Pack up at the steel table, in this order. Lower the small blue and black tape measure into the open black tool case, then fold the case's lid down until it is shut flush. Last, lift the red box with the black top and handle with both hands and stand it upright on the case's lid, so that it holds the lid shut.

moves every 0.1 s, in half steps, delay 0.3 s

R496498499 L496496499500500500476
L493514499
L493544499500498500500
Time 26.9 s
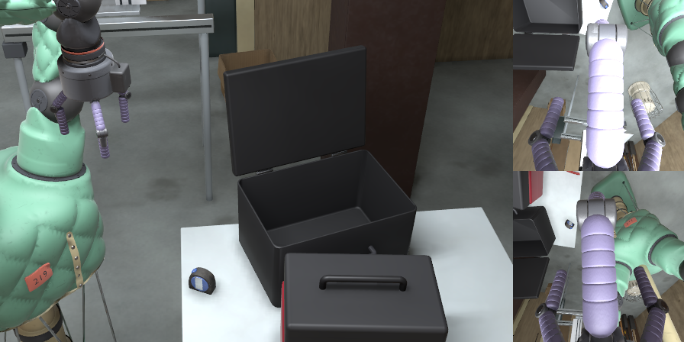C538 R441659479500600500436500423102e355612481 L479630580500600500436500423102e406611605

L491578498500496500500
L489602498500494500500
L487616497
L487624497500494500500
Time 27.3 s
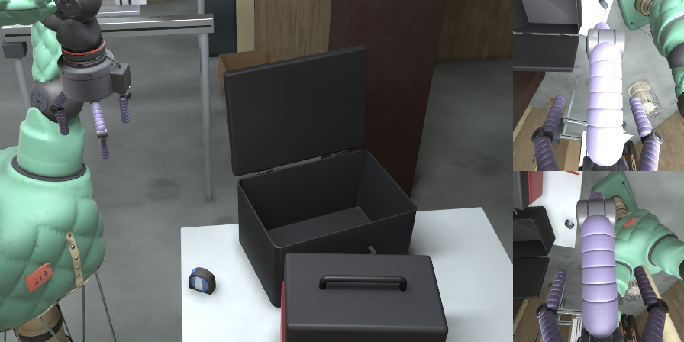C538 R441660479500600500436500423102e355612481 L478637580500600500437500422082e403611607

L488630495500494500500
L488632495500494500500
L487632497501494499500
L487630497500494497500
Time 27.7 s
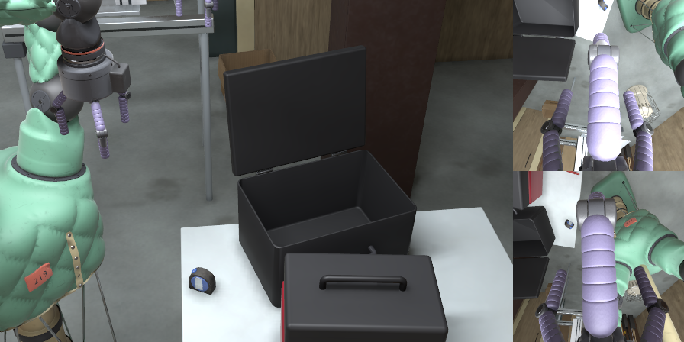C538 R441660479500600500436500423102e355612481 L477659579499600500440500420078e396611608

L487630497500494497500
L487630497500494500500
L487630497500494500500
L490632496500494500500
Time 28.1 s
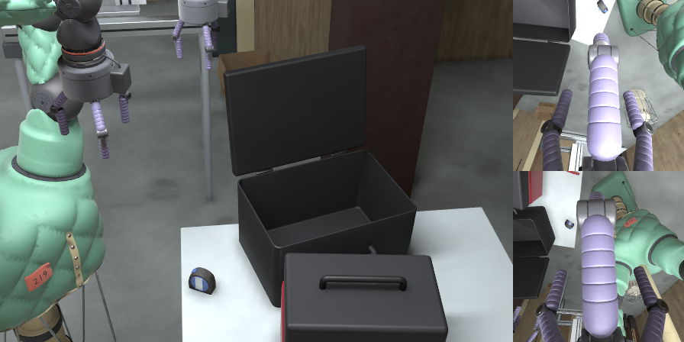C538 R441660479500600500436500423102e355612481 L476683579499600500443500418078e393612606

L490632496501494499500
L487632497501494499500
L487630497501494499500
L487630497500494497500
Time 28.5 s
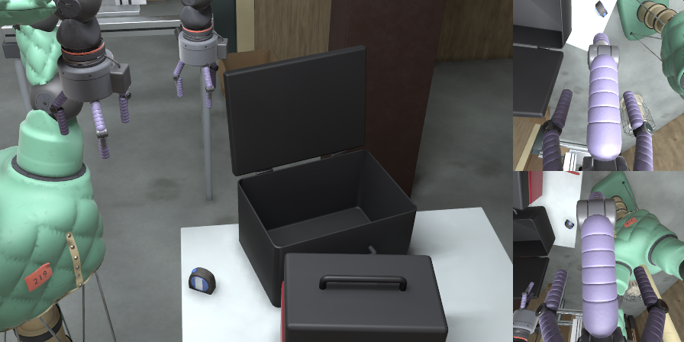C538 R441660479500600500436500423102e355612481 L475707578499600500446499416078e398612603

L488630495499494499500
L488632495500494500500
L490632496501494499500
L490632496501494499500
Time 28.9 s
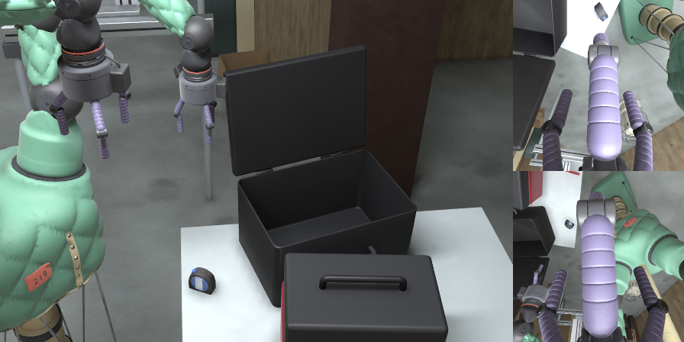C538 R441660479500600500436500423102e355612481 L473731578499600500449500414078e410614600

L490630496500494497500
R494496500 L490630496500494497500
L490632496501494499500
L490632496501494499500
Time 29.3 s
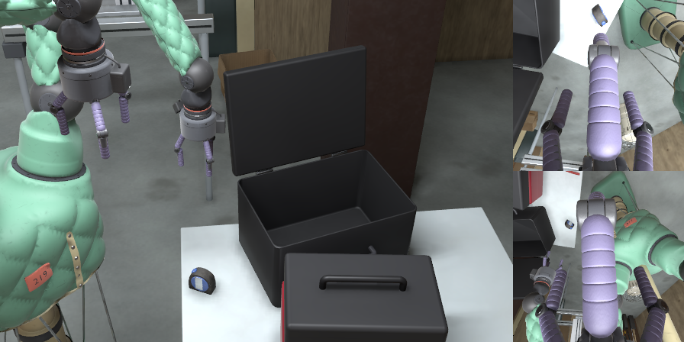C538 R441660479500600500436500423102e355612481 L472755577498600500452500412078e428621597

L491632495501494499500
L490632496501494499500
L490632496501494499500
L491630498500494497500
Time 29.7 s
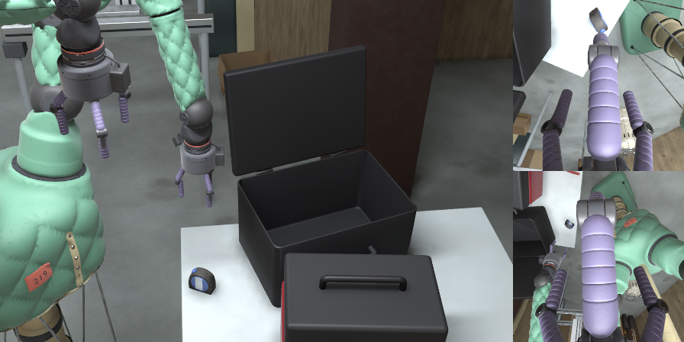C538 R441659479500600500436500423102e354612481 L470778576498600500455499411078e443637595

L493632496500494497500
L493632496501494499500
L491630498501494499500
L493626499
